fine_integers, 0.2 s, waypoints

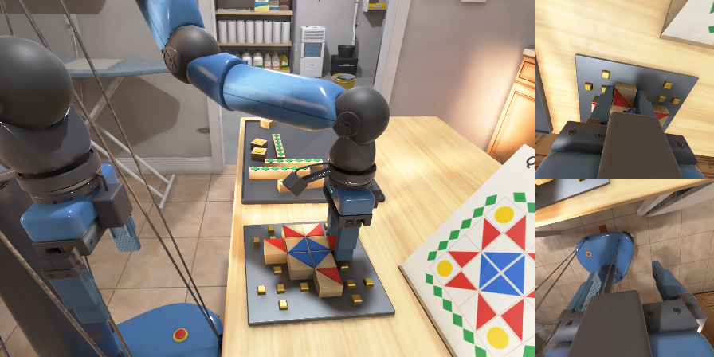R 171 -228 108, 10 0 -99, 0 -100 0, 94. L 479 -92 31, 0 0 -100, 8 -100 0, 42. Base. Camera 348 -501 406, 2 85 -52, 100 -2 1
17128,-22793,10832,-31361,-15,-1594,9400,47936,-9178,3130,-31386,-1249,-57,4179,0,0,0

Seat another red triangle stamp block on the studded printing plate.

17122,-22785,10859,-31362,-15,-1601,9400,47985,-9125,4154,-31397,-1253,-68,4179,-9,-4,-2
